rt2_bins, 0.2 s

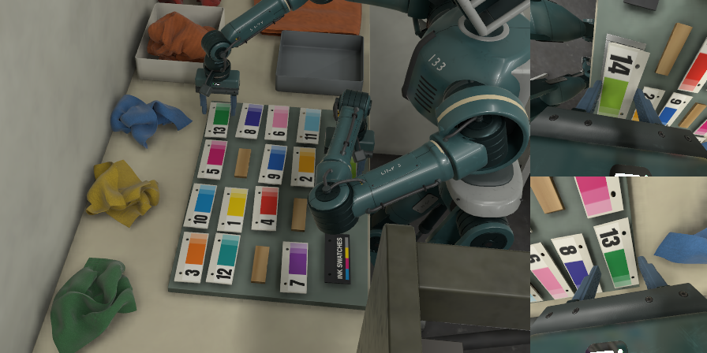R 597 -211 66, 0 0 -100, 100 -3 0, 66. L 274 41 105, 1 1 -100, 100 -6 1, 57. Base. Camera 439 1241 1334, 1 -69 -72, -100 -4 2

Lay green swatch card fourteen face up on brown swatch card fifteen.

0 128 128 128 128 128 128 102 128 128 126 128 128 129 134 128 128 128
